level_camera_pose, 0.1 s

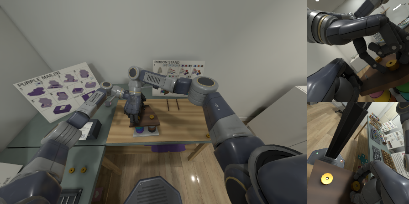R -89 478 326, 0 100 0, -22 0 -98, 31, tips 15 23 124, 24 70 125, 6 70 126, -10 40 66, -22 39 60. L -63 487 423, 58 81 -7, -81 58 9, 0, tips 21 -44 80, 17 -48 124, 6 -44 75, -10 -40 66, -23 -38 59. Base. Camera 642, 0 73 68, 100 0 0
R478619331500600500478500402031t500500500i500500500m500500500r500500500l500500500 L484622356558581493419558509000t500500500i500500500m500500500r500500500l500500500 B500500500

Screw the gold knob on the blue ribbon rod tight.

R478620332500600500478500403024t500505500i500496500m500494500r500500499 L484625356557582493418557509000i502511495
